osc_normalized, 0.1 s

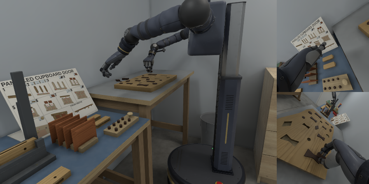R 451 -260 905, 2 7 -100, 27 96 7, 8, tips 15 36 124, 23 60 125, 6 58 125, -10 42 56, -22 42 51. L 467 385 972, 0 0 -100, -100 0 0, 0, tips 64 -96 80, 23 -81 105, 5 -84 111, -13 -78 106, -32 -69 91. Base. Camera 92 1173 1133, 30 -91 -27, -95 -30 -5

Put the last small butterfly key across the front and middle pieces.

[-0.076, 0.129, 0.001, -0.007, 0.001, 0.025, 1.00, 0.000, 0.000, 0.000, 0.000, 0.000, 0.000, 0.000, 0.000, 0.000, 0.000, 0.000, 0.000, 0.000, 0.000, 0.000, 0.000, 0.000, 0.000, 0.000, 0.000, 0.000, 1.00, 0.000, 0.000, 0.000, 0.000, 0.000, 0.000, 0.000, 0.000, 0.000, 0.000, 0.000, 0.000, 0.000, 0.000, 0.000, 0.000, 0.000, 0.000]
